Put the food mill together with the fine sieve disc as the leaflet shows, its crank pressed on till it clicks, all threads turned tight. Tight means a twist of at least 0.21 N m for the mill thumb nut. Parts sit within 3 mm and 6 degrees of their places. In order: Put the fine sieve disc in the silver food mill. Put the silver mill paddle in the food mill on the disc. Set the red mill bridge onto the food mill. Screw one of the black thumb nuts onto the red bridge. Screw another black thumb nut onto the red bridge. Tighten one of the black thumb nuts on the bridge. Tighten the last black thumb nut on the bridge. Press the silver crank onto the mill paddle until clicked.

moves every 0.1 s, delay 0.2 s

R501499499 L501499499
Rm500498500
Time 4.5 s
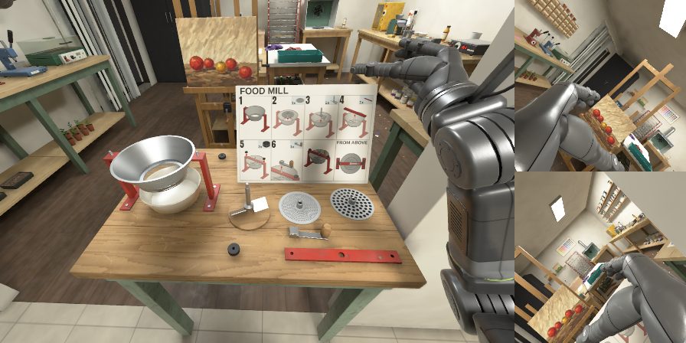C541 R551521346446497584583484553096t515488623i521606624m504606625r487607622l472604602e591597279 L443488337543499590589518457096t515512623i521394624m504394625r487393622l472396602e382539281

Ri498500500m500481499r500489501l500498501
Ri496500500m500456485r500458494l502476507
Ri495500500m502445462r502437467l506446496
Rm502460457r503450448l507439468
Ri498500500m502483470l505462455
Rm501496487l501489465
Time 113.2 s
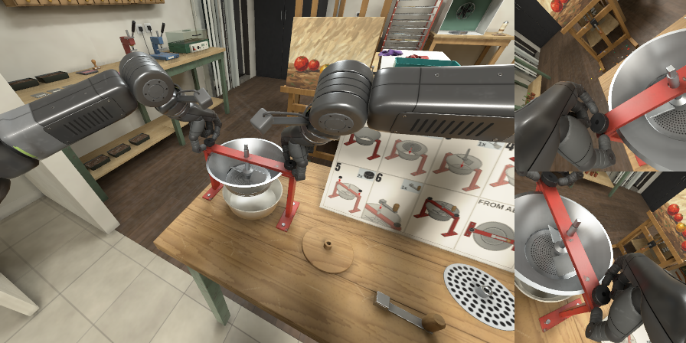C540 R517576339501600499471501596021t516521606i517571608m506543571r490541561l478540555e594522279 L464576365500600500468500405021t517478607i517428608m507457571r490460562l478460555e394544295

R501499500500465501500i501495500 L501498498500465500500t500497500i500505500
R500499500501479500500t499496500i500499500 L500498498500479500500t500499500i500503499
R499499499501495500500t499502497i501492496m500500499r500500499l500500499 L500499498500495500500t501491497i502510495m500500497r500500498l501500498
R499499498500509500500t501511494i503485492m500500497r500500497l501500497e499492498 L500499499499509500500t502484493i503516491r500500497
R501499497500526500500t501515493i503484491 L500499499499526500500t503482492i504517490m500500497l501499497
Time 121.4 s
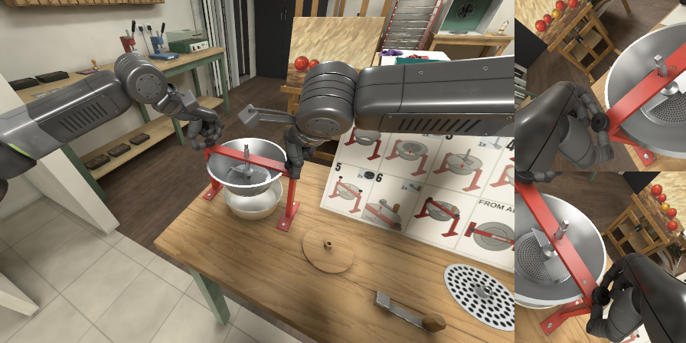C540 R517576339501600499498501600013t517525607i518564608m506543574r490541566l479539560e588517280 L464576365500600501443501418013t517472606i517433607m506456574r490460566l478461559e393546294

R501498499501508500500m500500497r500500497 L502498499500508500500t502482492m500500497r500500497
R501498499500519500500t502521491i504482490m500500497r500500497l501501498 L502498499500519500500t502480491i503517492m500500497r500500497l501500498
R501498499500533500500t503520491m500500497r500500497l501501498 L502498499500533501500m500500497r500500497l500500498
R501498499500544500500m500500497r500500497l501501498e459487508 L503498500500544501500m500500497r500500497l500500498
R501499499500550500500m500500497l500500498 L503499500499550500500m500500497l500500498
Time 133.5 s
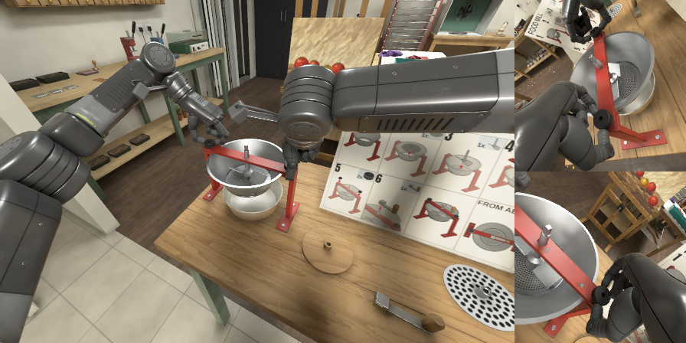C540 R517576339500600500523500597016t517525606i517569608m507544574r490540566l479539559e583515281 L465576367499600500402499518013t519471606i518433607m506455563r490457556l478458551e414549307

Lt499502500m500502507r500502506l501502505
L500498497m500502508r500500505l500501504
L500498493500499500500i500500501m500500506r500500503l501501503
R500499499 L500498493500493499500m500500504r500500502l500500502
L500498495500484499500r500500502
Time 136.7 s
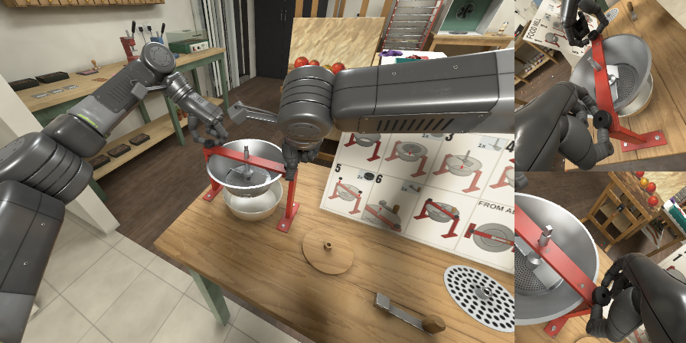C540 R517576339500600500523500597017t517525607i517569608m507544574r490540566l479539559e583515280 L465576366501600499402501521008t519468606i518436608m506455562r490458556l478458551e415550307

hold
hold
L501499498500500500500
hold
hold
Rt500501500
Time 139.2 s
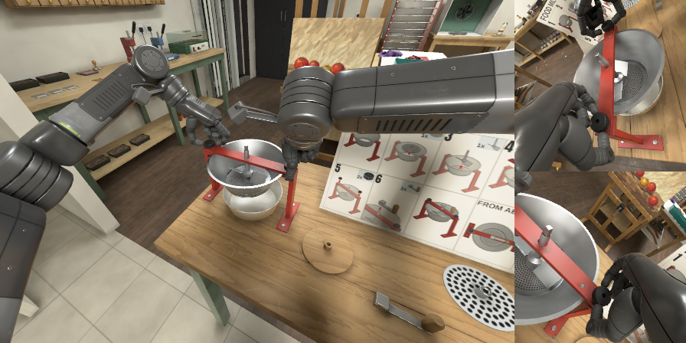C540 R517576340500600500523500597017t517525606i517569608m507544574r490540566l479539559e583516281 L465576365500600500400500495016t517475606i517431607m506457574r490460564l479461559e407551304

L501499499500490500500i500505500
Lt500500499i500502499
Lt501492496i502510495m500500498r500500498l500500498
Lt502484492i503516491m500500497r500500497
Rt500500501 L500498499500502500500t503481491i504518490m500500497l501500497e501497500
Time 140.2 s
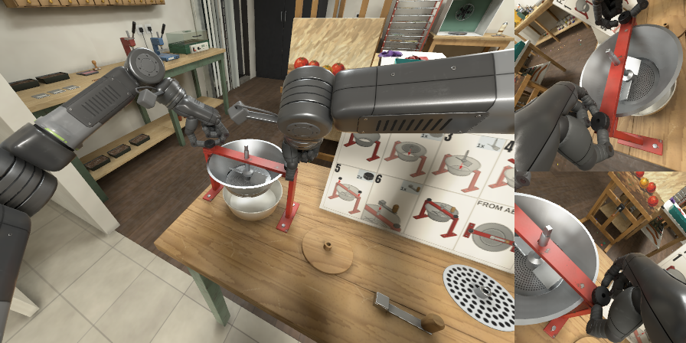C540 R517576340500600500523500597017t517524607i517569608m507544574r490540566l479539559e583516281 L465576366500600500401500483009t519470606i518436607m506457569r490460561l479460556e402552301

L502498497500524500500
L501498497501518500500m500500497l500499498
L501498496501511501500r499499499l500499498
L501498495500505501500
Lt500483491m500499499r499499499l500499499
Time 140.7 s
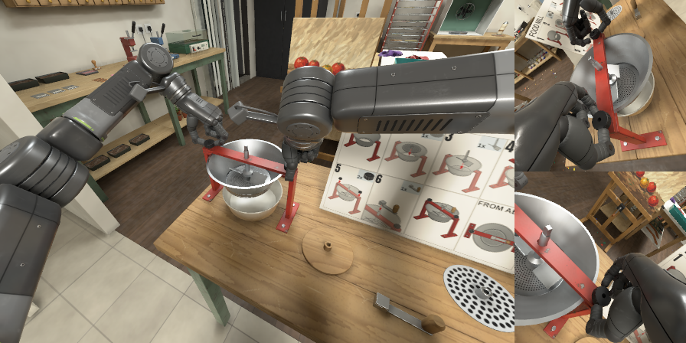C540 R517577339500600499523501597017t517524606i517569608m507544574r490540566l479539559e582515281 L465576366501600500402501520007t519469606i518436607m506457565r491459557l479459553e413551306

Rt500501499
hold
L501498498500500500500m500499499r500499499
hold
Rt499501500
Rt499501500 L500498496
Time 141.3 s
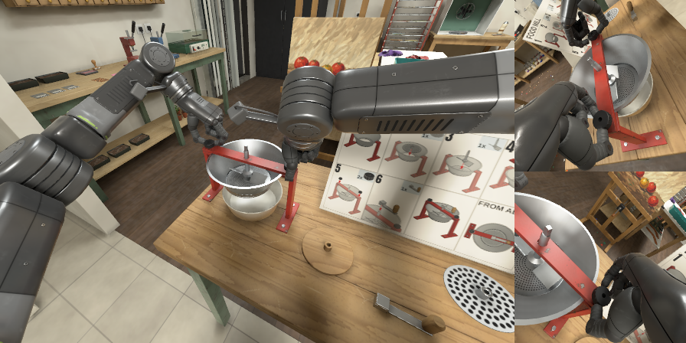C540 R517576339500600500523500597017t517525606i517569608m507544574r490540566l479539559e583515280 L465576366501600500402501521007t518468606i518437607m506455563r490458556l478458551e414550307

L501499498500500500500
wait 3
Rt500501500
L501499498
hold
hold
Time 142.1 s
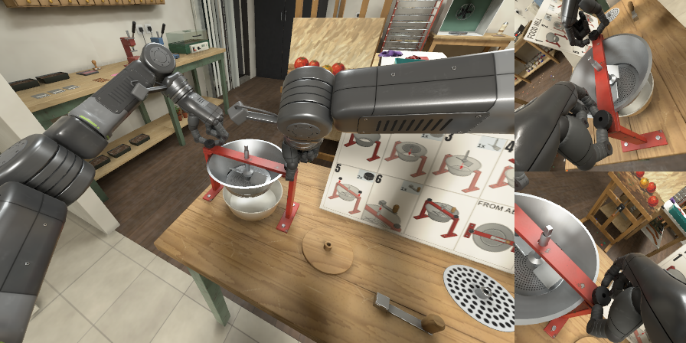C540 R517576339500600500523500597016t516525607i517569608m507544574r490540566l479539559e583515281 L465576367501600500402501521007t518468605i518437607m506455562r490457556l478458551e415551307

Rt501501499
Lt500490495i502511494
Lt500498499i500502499
Lt500501500i500499500
Rt500501500 Lt500501500i500499500
Lt500502500i500499500
L501499499t500503501i500499500
Lt500505501i500497500
Lt499504500
Lm500501502r500501502l500501501
Rt500501500 Lm500501507r500501504l501502503
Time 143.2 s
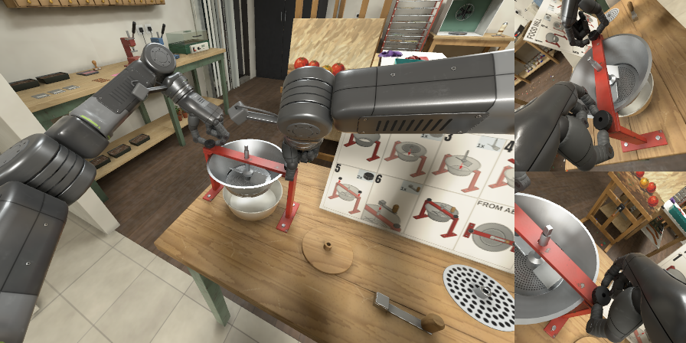C540 R517576340500600500523500597016t517525606i517569608m507544574r490540566l479539559e583516281 L465576367501600500402501521014t518473607i517433607m506455562r490457556l478458551e416551308

Rt500501500 L500498498500499500500m500502507l500501503
Rt500500499 L500498495500497501500m500501507r500501506l501501505
Rt500500499 L499498494501492501500m500500505
L500499495501484500500r500501505l500500503
Rt500501500 L499499497500477500500m500499502r500500502l500500502
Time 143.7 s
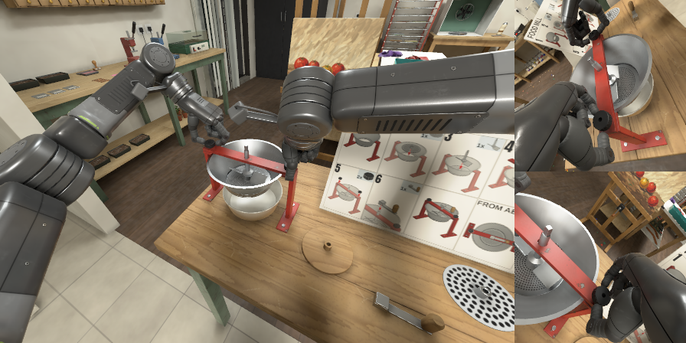C540 R517576340500600500523500597016t517525606i517569608m507544574r490540566l479539559e582516281 L465576366500600499402501519016t517475606i517431607m506457570r490459561l478460555e414551307

L500499498500473500500m500500501r500500502
L500498499500476500500t500496500i500504500m500500501l501501502
L501498499500483499500t500495500i500505500
L501499499500490500500i500505500
Lt500500499i500502499
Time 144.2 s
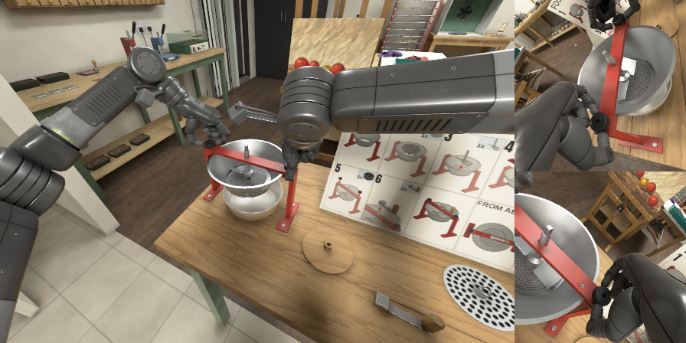C540 R517576340500600500523500597016t517525606i517569608m507544574r490540566l479539559e583516281 L465576365500600500401500483015t517474606i517432607m506456574r490460566l479461559e403553302

L500499499500499500500t501493497i501509496m500500498r500500498l500499498
Lt502485494i503515492m500500497r500500497l500500497
L500499499500501500500t503481492i504518490m500500497l501500497
L501498499501504500500m500500497r500500497l501500497
Rt500500501 L501498499501509500500t503481491i504519490m500500497r500500497e507497504
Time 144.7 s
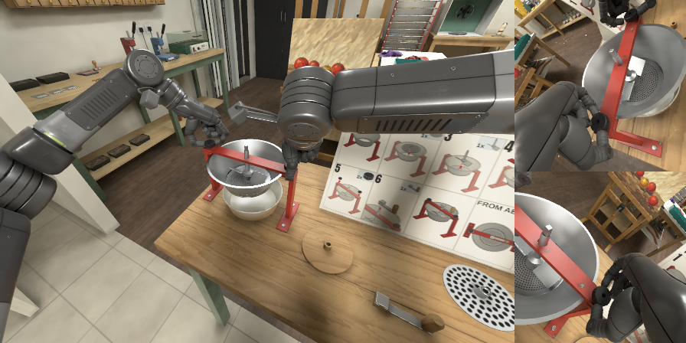C540 R517576340500600500523500597016t517525606i517569608m507544574r490540566l479539559e583516281 L465576365500600500403500474010t517471606i518436607m506456572r490460564l479461558e401553301

L501498499500517500500t502481491m500500497l500500498
L502498498500524500500m500500497r500500497l500500498
Rt500501499 L502498498500527500500m500500497l500499498
L502499498500525500500
L502499497500518501500i504520489m500500497r500499498l500499498
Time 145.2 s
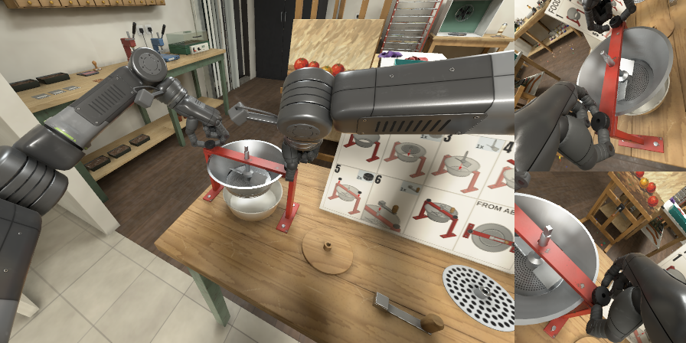C540 R517577340500600500523500597017t517524607i517569608m507544574r490540566l479539559e583516281 L465577366500600500400500495009t520470606i518435607m506456567r490460560l479461554e406553304

L501498496500511501500
hold
Lt496482491m500499499r500499499l500499499
hold
L501499497
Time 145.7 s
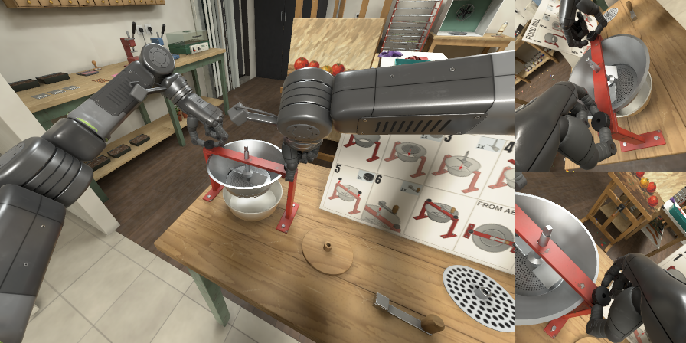C540 R517577340500600500523500597017t517525607i517569608m507544574r490540566l479539559e582516281 L465577366500600500402500521009t522470606i518435608m506456564r490459557l478459552e414552307

Lt496482490r499499499
L501498498500500500500
Rt501501499
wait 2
L501499498500500500500
Lt495482490i504520488
hold
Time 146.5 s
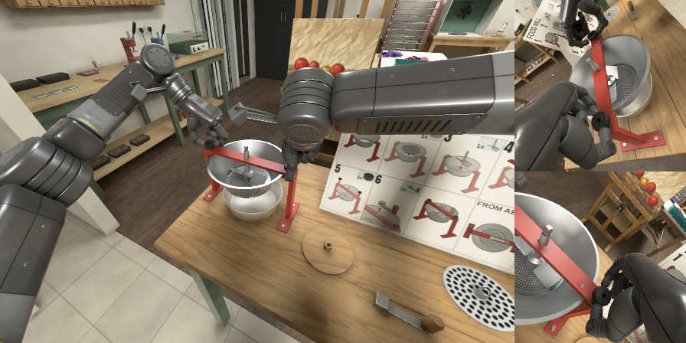C540 R517577340500600500523500597016t517525606i517569608m507544574r490540566l479539559e583516281 L465577366500600500402500520009t522470606i518435608m506455563r490458556l478458551e414552307

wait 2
Rt499498500i499503500 Lt496490495i502512494
Rt499497500i500503500 Lt499499500i500502500
Rt499497500 Lt500501500i500499500
Lt500501500i500499500
L501499499t499502500i500499499
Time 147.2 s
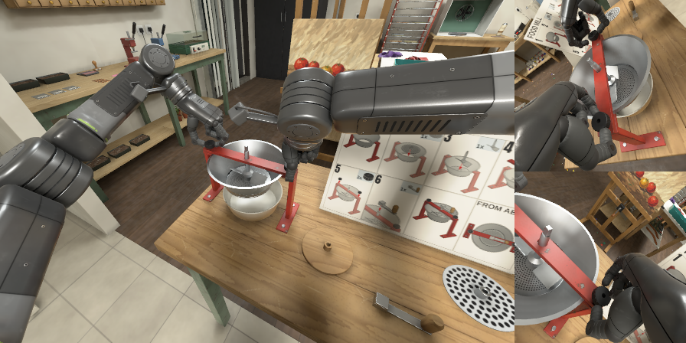C540 R517577340500600500523500597020t517523606i517571608m507544574r490540566l479539559e583516281 L465577366501600500402501519011t522471606i517434608m506455563r490458556l478458551e414552307

Lt499503500i500498499
Rt500501500 Lt497506500i500495499m500501504r500502502l500501501
Lt495506500i499495500m500501507r500502506l501502505
Lt496503500i499497500m500501507l500501504
Lm500500506l500501503
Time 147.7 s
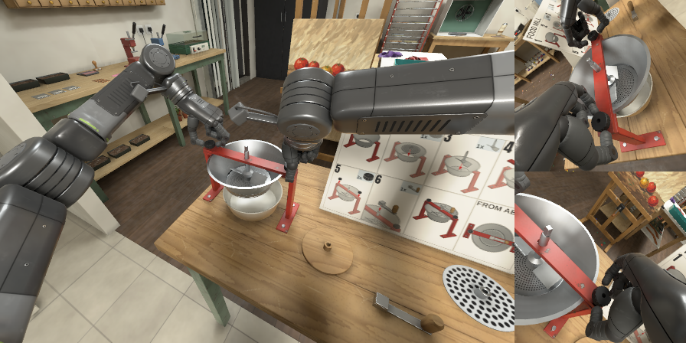C540 R517577340500600500523500597021t516522606i517572608m507544574r490540566l479539559e582516281 L465577366500600500402500520018t521476606i517430607m506456565r490459557l478459552e414552307

R501493499 L501493498500502500500m500500504r500500502l500500502
R501481499 L500481497m500500503r500500502
R501472499 L500472497501502501500t499500500r500500502l501500502
R501471498 L501470497r500500502
R501477498 L501477498500500500500r500500502l500500502
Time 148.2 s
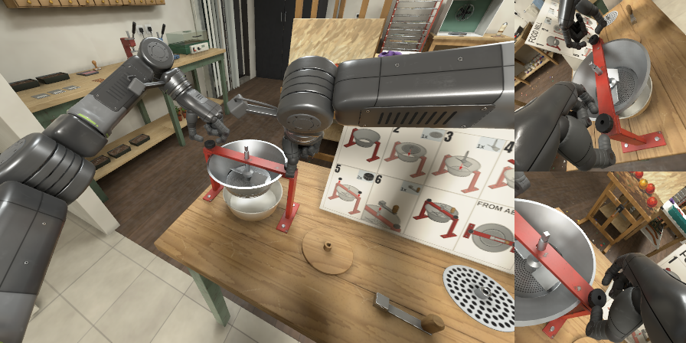C540 R517572340500600500523500597020t516522606i517572608m507544574r490540566l479539559e583515280 L465572366501600500402501522021t517478606i517428607m506457573r490460563l478460557e415550308

R501488498 L501488498r500500502l500500502
hold
hold
hold
hold
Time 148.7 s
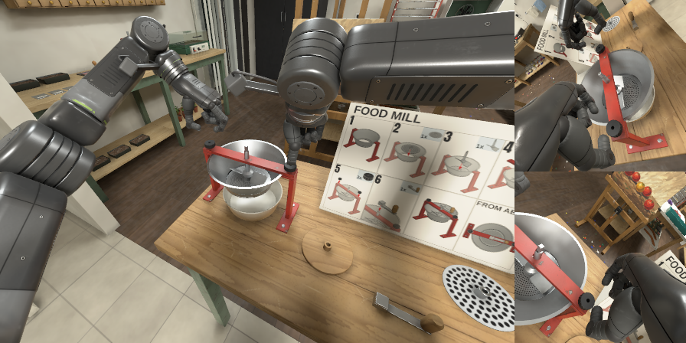C540 R517565340500600500523500597020t516522606i517572608m507544574r490540566l479539559e582512279 L465565366500600500403500522021t517478606i517428607m506457574r490460566l478460559e418545308

hold
B498502499
B491510494
B480522487
R497497497 B470534480
B463541477
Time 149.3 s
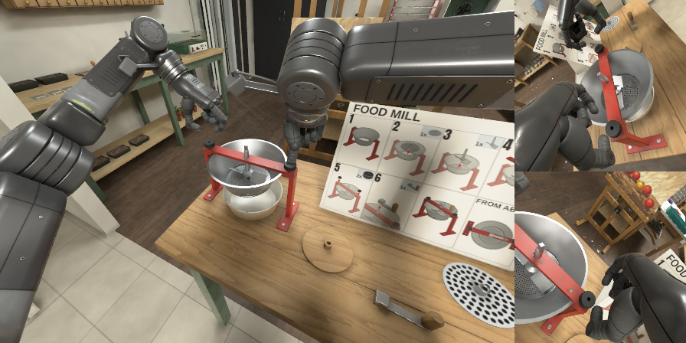C540 R517566339500600499523501597020t516522606i517572608m507544574r490540566l479539559e582512279 L465565365500600500403500522021t517478606i517428607m506457574r490460566l478460559e417545307

B461544475
B463541476
B471533480
B480522487
B491511493
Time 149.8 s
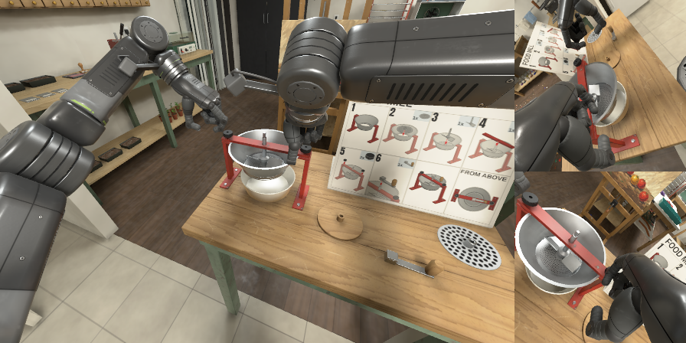C540 R517565340501600500523500597020t516522606i517572608m507544574r490540566l479539559e585512282 L465565366501600500403501522021t517478606i517428607m506457574r490460566l478460559e420546310

hold
hold
hold
hold
hold
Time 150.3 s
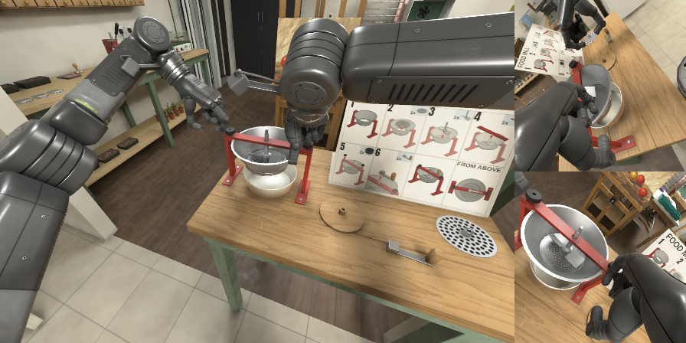C540 R517566340500600499523501597020t516522606i517572608m507544574r490540566l479539559e582512279 L466565366500600500403500522021t517478606i517428607m506457574r490460566l478460559e418545308

hold
hold
hold
hold
hold
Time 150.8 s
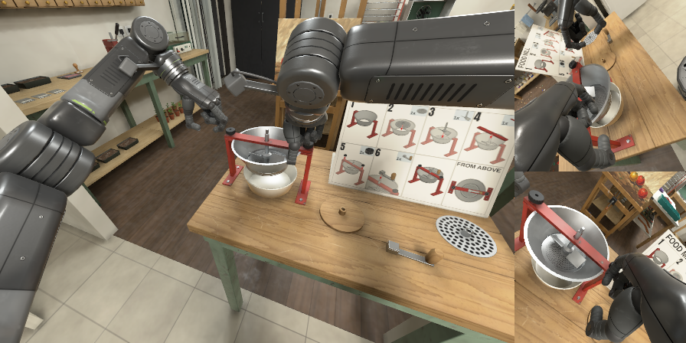C540 R517565340500600500523500597020t516522606i517572608m507544574r490540566l479539559e582512279 L465565366500600500403500522021t517478606i517428607m506457574r490460566l478460559e418545308

R511503493 L498497498499496499500t500503500i500498500e497505501
R523509488500501500500 L496496499498492499500
R537515484500503500500 L493496499496488499500
R543516481 L493493499496486498500i500499500
R547520478500503500500e541511479 L490495499495484497500
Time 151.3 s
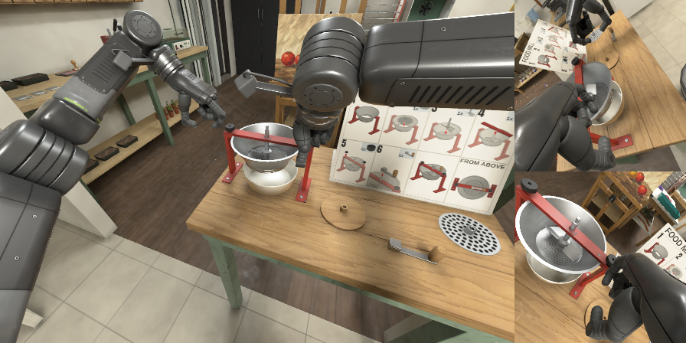C541 R523566336500600499524501597020t516522606i517572608m507544574r490540566l479539559e587512277 L464563364501600498401502515024t517480606i517426607m506457574r490460566l478460559e416545307

R548522477500503500500e541513476 L490495499494483497500
R548523478500503500500e540516474 L489495500494482497500
R549526478500503500500e540520472 L489495500494482498500
R548526478500503500500e537522470 L489495500495482498500
R547526478500503500500e535524468 L489495499495482498500
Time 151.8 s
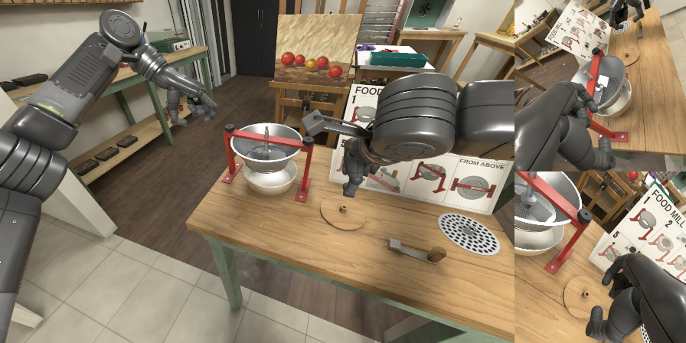C541 R546577326500600500529500596020t516522606i517572608m507544574r490540566l479539559e607518266 L458561365508599490401507485025t517481606i517426607m506457574r490460566l478460559e409546304

R546528479500503500500e533528467 L489495499495482497500
R544531479500503500500e529528466 L489495499494482497500
R539532482500503499500 L489496500494483497500
R533531485500503499500 L488497500495482497500
R522527490 L487497500495482497500
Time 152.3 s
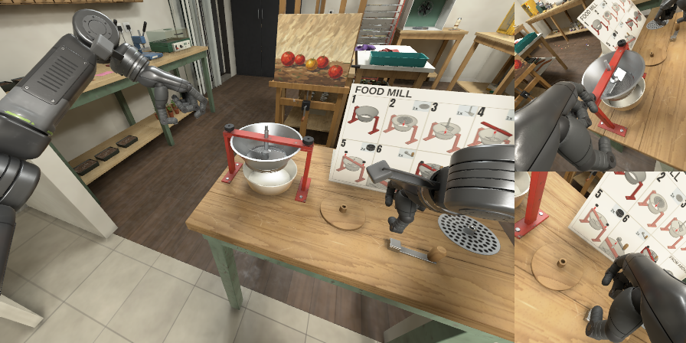C541 R570592316499600500534500594020t516522606i517572608m507544574r490540566l479539559e625531249 L453558364517597483411508455025t517481606i517426607m506457574r490460566l478460559e400548299

R512522493499501500500 L487497499495482497500
R505513497500501500500 L488497499494483498500e487499489
L487499499494483498500e487499489
L487499500495483497500e486499488
L488501499495483497500
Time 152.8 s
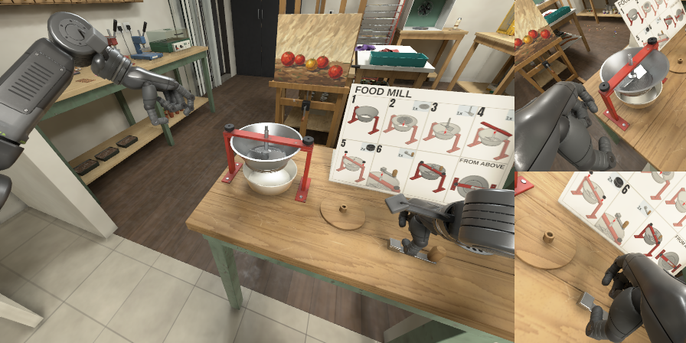C541 R578604313500600500536500593020t516522606i517572608m507544574r490540566l479539559e631540241 L447558365527594481430506429025t517481606i517426607m506457574r490460566l478460559e392549294

L491503499495484498500
L493504499495486498500
R500499499 L496505499496489498500
L498504499498492499500
L499502499499495500500
